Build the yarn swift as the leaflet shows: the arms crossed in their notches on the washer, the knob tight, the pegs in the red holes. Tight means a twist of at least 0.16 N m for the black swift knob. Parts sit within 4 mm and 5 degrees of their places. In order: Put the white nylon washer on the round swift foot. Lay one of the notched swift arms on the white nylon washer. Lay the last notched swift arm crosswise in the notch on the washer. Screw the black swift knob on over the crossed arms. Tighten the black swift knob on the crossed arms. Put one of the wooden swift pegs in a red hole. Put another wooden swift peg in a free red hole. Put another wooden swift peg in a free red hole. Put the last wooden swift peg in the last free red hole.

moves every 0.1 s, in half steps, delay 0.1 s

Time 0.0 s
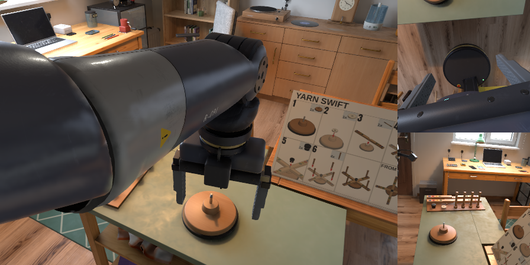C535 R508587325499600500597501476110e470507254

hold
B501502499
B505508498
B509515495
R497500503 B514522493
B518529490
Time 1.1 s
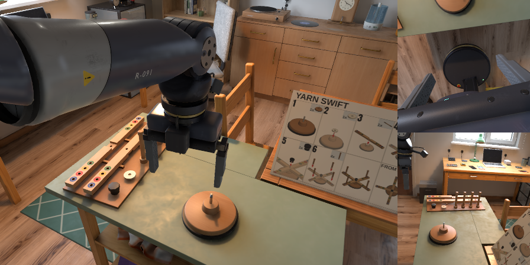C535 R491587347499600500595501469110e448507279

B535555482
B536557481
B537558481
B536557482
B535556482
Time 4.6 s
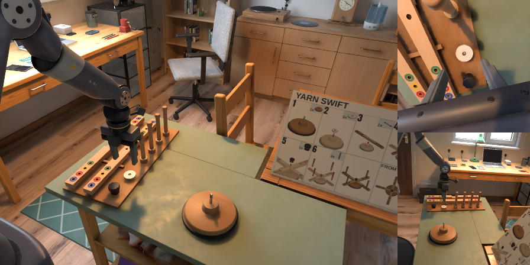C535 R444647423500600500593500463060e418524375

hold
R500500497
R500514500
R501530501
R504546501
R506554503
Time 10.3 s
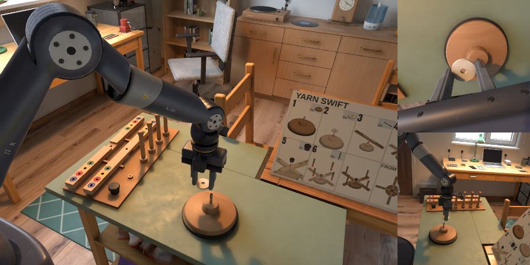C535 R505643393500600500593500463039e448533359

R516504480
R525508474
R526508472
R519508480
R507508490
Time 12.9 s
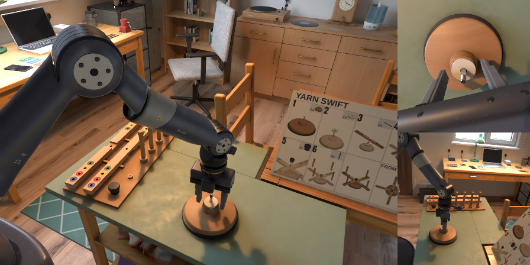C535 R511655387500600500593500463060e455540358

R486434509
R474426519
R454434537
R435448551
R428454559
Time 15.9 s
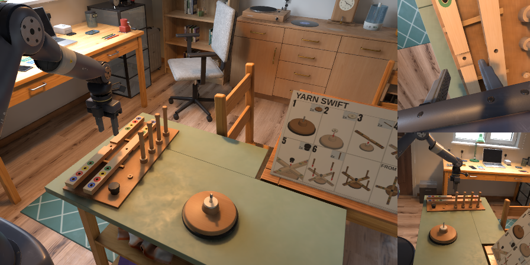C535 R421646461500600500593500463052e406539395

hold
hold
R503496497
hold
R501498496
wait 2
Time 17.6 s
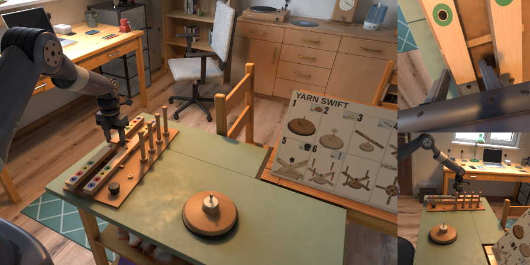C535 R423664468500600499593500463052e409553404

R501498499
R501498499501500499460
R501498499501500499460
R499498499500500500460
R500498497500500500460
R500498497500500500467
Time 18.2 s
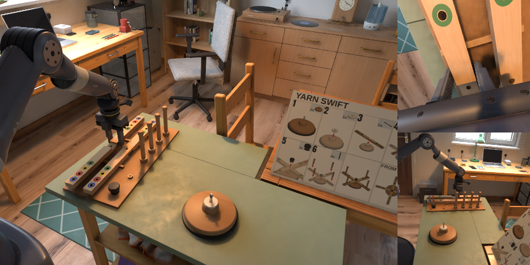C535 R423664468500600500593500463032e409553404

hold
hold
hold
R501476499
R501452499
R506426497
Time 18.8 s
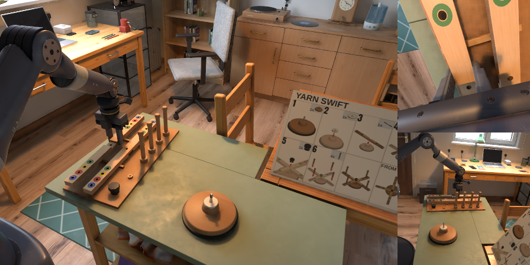C535 R423657468500600500593500463033e409550402

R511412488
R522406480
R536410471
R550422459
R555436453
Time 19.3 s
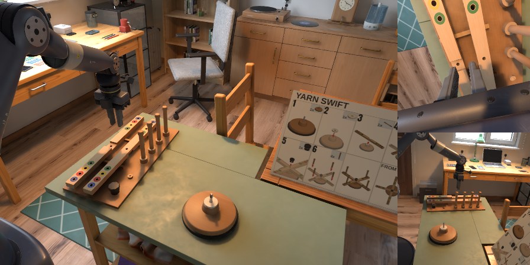C535 R431635462500600500593500463012e411536391

R534464469
hold
hold
R486506500500500500540
R472514504500500500540
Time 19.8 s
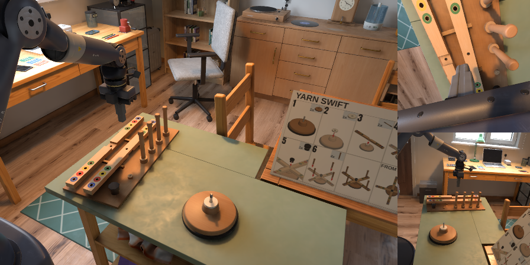C535 R434632458500600500593500463003e412533388

R458528507500500500540
R452538507500498500540
R455544507
R461546507
R472538504
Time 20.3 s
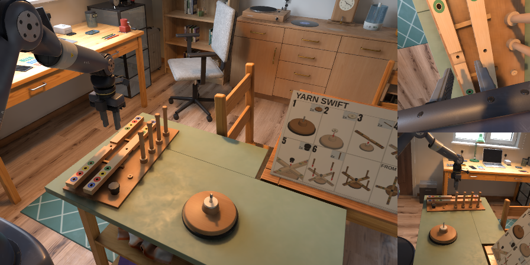C535 R423642461500600499593500464048e407537393

R483526501
R493514499
hold
hold
hold
R503512508
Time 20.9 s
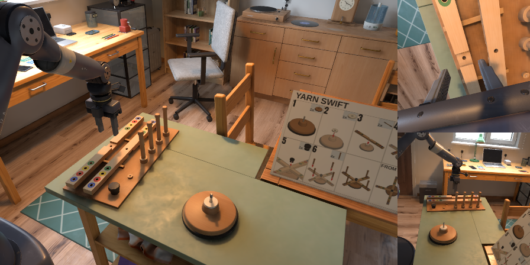C535 R420646461500600500593500464052e406539395

R508528518
R514542526
R515548528
R509550520
R503544508
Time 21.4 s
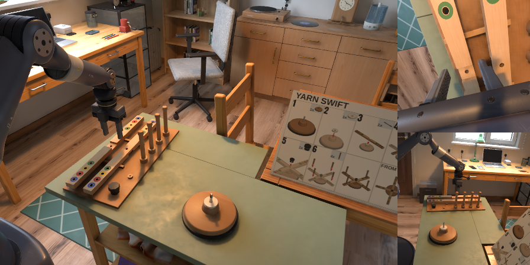C535 R423658468500600499593500464052e408550402

R501534501
R501522499
R500510497
hold
hold
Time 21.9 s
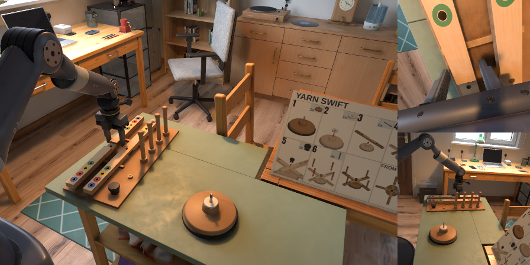C535 R423664468500600500593500464052e409553404

R501498499501500501460
R501498499501500501460
R501498499500500500460
R500498497500500500460
hold
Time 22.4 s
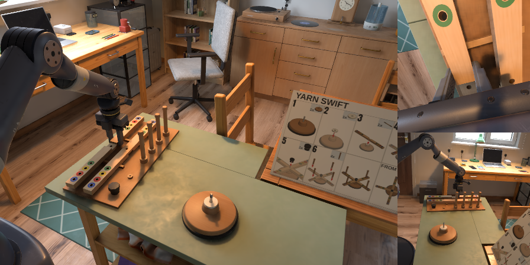C535 R423664468500600500593500464032e409553404

hold
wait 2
R500478500
R501454499
R504426496
R511410488
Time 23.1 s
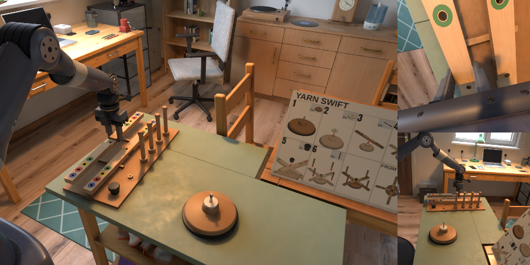C535 R424655468500600500593500464031e409548401

R522404480
R537408469
R550420459
R558432450
R565444446
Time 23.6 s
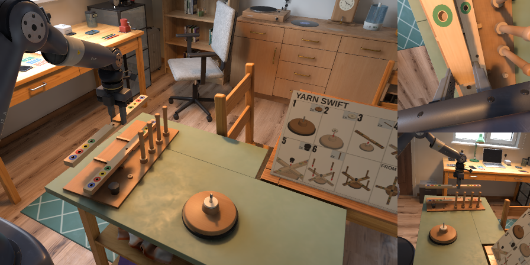C535 R436630457499600500593501464031e412533388

R572452441
R573460437499500499500
R574466436
R576476434
R579486434
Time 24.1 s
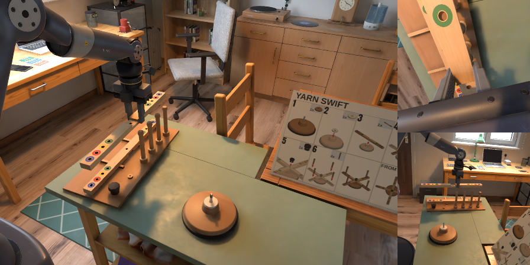C535 R457622440500600500594500465031e419526376

R579498434
R577510433
R576518434
R576524434
R573530437
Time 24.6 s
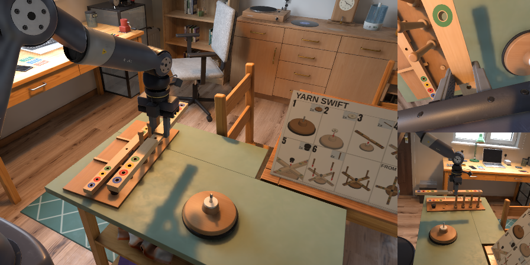C535 R476626424500600500593500465031e429525369

R570532437
R565532443
R558530450
R554526455
R548524458
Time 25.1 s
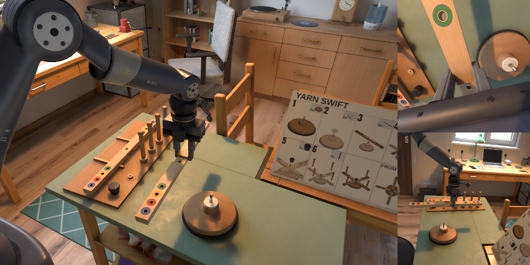C535 R495636409500600500593500464031e440530365

R545526458
R544526459
R537520466
R528516474
R515508487
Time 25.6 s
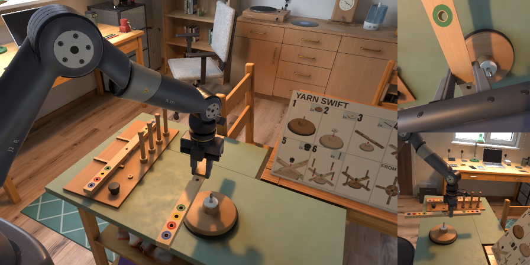C535 R506642400500600500593500464031e448535362

hold
hold
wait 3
R497498500
hold
hold
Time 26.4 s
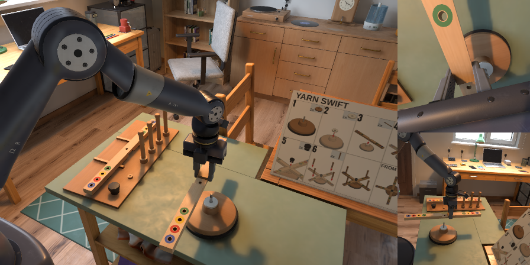C535 R506642400500600500593500464031e448535362

hold
R508500491
R518502484
R525504479
R526504481
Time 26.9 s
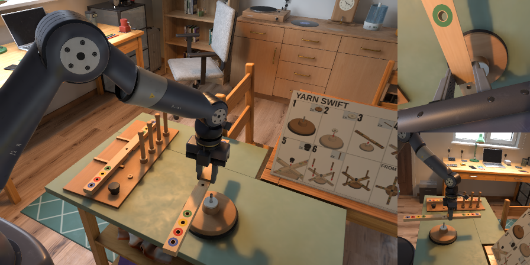C535 R510643397500600500593500464031e450537361

R524504484
R518504487
R511504491
R503506497
R499508499
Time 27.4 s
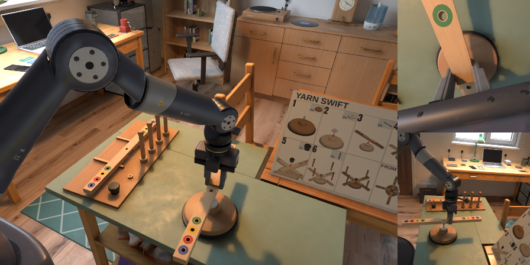C535 R514645395500600500593500464031e453539360

R499508499
R499510499
R499512499
R499512499
R499510499
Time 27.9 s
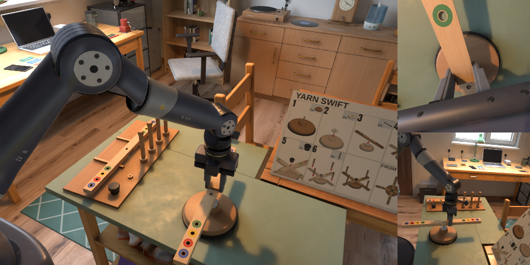C535 R514649395500600500593500464031e455541361

R499504499
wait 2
R497502500
R497502503
R496502504
hold
R497502500
R497502497
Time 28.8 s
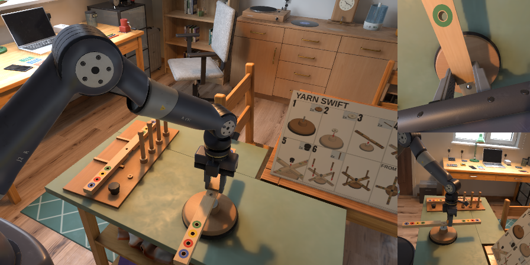C535 R514649395500600500593500464031e455541361

R500502494
hold
R500502494
hold
R496498496
R491498497
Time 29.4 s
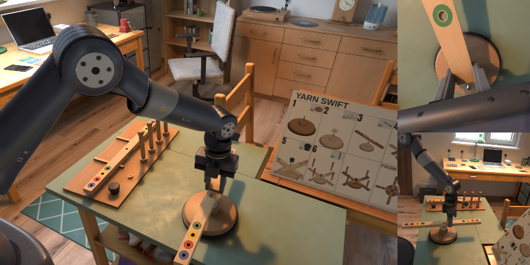C535 R514649395500600501593500464031e455541361

R493498499
R499498499
R500498500
R503498500
hold
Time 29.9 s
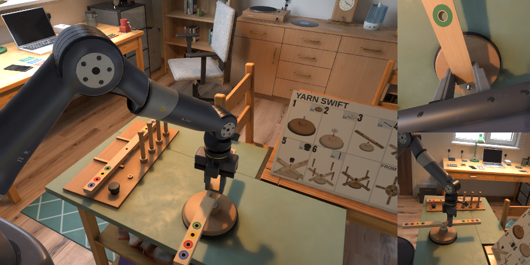C535 R514649395500600500593500464031e455542361

hold
R497498497
R494500497
hold
hold
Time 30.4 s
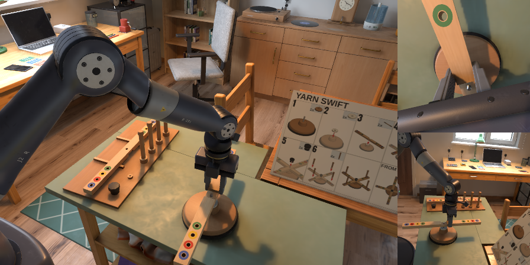C535 R514650395500600500593500464031e455541361

R499506499499500501500
R499516499
R499518499
R499512499500500500521
hold
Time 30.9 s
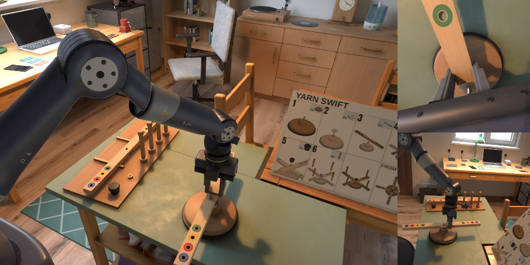C535 R514653395500600500593500464031e456544362

hold
hold
hold
hold
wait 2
R499478499
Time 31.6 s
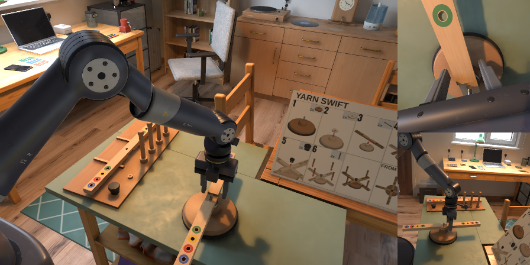C535 R514653395500600500593500464052e456544362

R496454502
R478440515
R456438532
R438448549
R427460557
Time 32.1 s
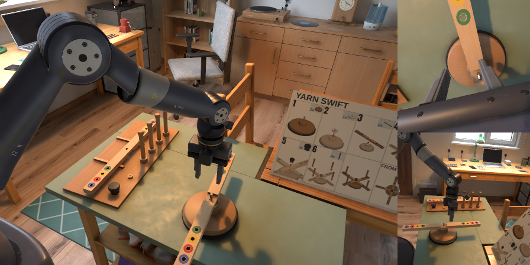C535 R503638403500600500593500464052e447535363

R423468559
R423466559
R421466560
R423468559501502499500
R424468557
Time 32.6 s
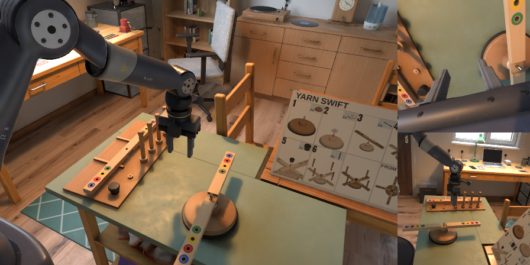C535 R482630420501600500593499464052e434527368

R423466559501500501500
R421466560
R424466560
R424468560
R423468559
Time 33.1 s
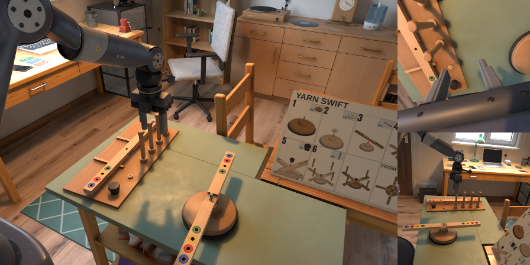C535 R462622435500600500593500464052e422524373

R421468560
R423478559
R423500559
R431528553500502500500
R447560538
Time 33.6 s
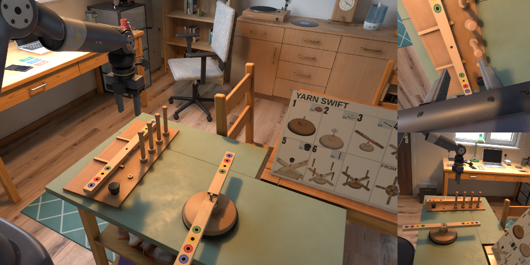C535 R441620452500600499593499463052e413527381

R468584522
R486594509
R496588502
R500570497
R501546496
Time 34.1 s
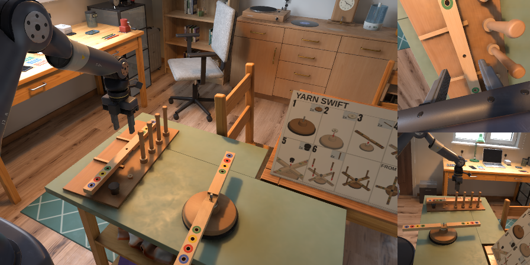C535 R437643455500600499593500463052e414537391

R501522496
hold
hold
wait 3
R503498497
hold
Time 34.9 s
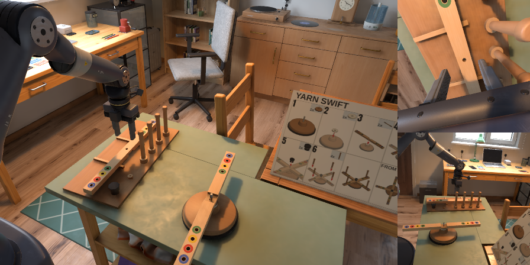C535 R437646455500600500593500463052e415538391

hold
hold
R503512508
R508528518
R509542525
R509550528
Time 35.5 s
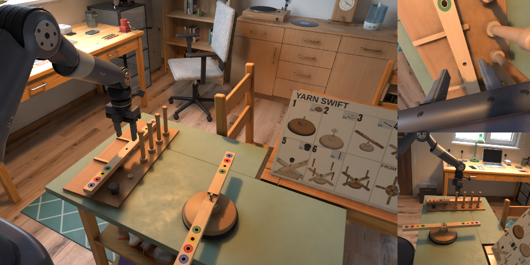C535 R438651458500600499593500463052e416543395

R506550520
R504546507
R503532500
R501522499
R499512499
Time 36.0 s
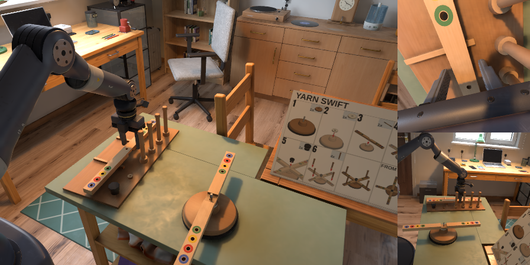C535 R440663462500600499593500463052e418552400

hold
R500498497
R501496499501500501460
R501498499501500501460
R500498497500500500460
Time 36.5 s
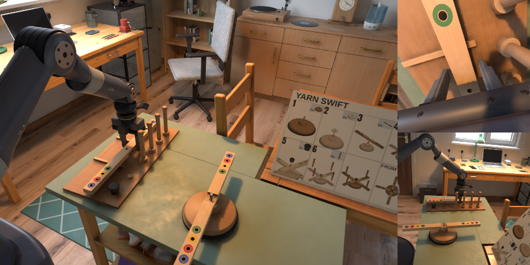C535 R440664462500600500593500463048e418552400

R500498497500500500460
R499498499500500500465
hold
hold
hold
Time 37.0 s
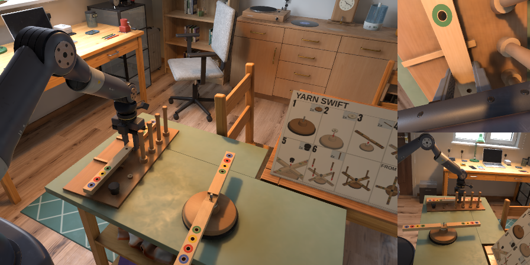C535 R440664462500600500593500463031e418552400

R501476499
R501450499
R501422499
R501406499
R503394497
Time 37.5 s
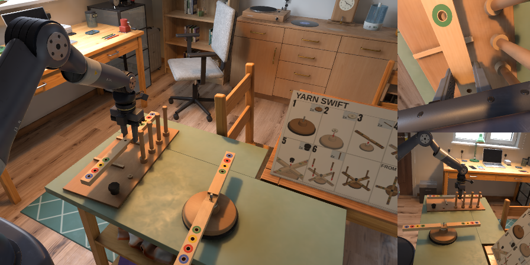C535 R440649462500600500593500463031e416544396

R508394491500504500500
R522402477500512500500
R536420459500520500500
R551446443500530500500
R560474433500534500500
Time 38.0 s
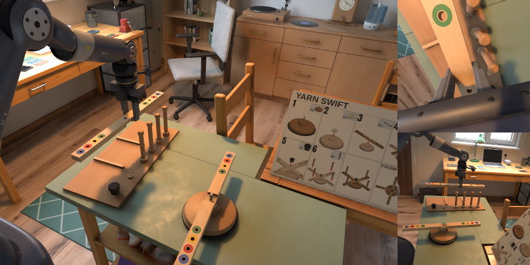C535 R447626453500600500586500449031e417531384

R563496430500536500500
R562504429500536500500
R562506429500536500500
R562504429497536500500
R560506430497536500500
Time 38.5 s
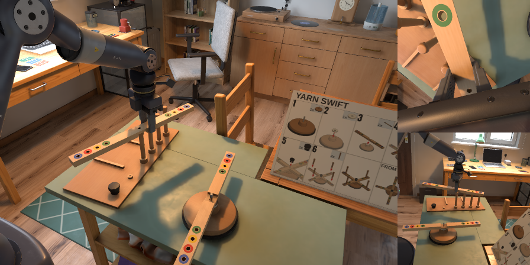C535 R466627433500600500561500421031e424526374

R562506432500534500500
R563506430500534500500
R560506430500536500500
R560508430500536500500
R562508429500536500500
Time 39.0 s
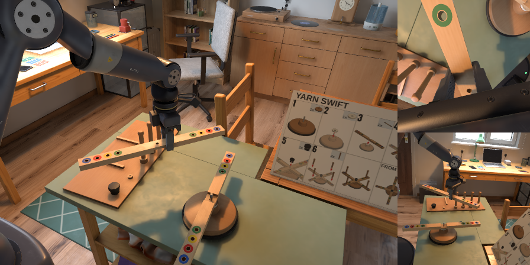C535 R482629416500600501534501406031e432525366

R562508429499536499500
R560508430499536499500
R557512433500534500500
R558514436500534500500
R552516442500532500500
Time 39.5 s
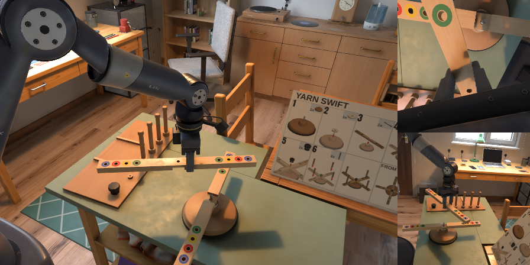C535 R499633397500600500500500400031e441527359

R544516451500526500500
R540516455500524500500
R537518455499524499500
R535522457499524499500
R536522459500522500500
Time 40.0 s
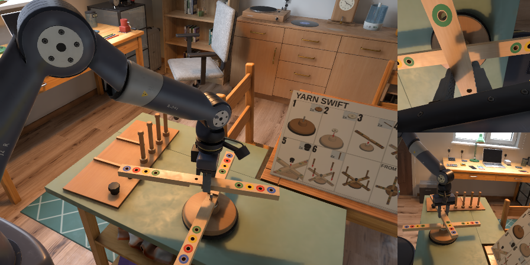C535 R510638385500600500476500403031e449531354

R530520465500520500500
R522514474500516500500
R509506484
hold
R499498499
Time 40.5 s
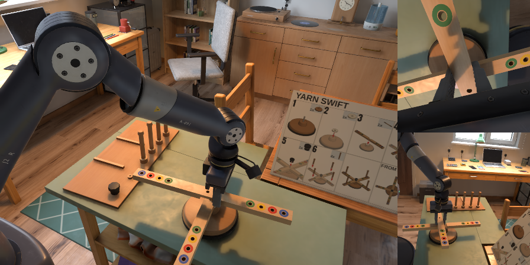C535 R515642379500600500465500406031e453534352

hold
hold
hold
R497498500
R496498502
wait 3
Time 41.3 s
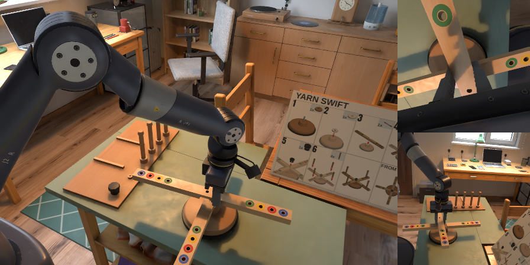C535 R515642379500600500465500406031e453534352

R505504510500502500500
R513510521
R515512525
R512512519
R506514511
